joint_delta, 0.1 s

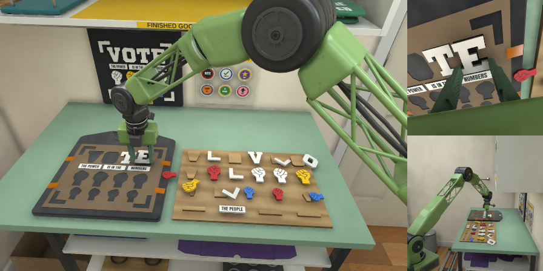R joints -1 50 78 0 51 61, 1009 14 32, 0 0 -100, -86 -50 0, 49. Torso joints 557. Base. Camera 487 472 648, 42 -67 -61, -84 -54 2

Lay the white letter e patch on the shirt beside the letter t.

R500503502500495500499 B500500500
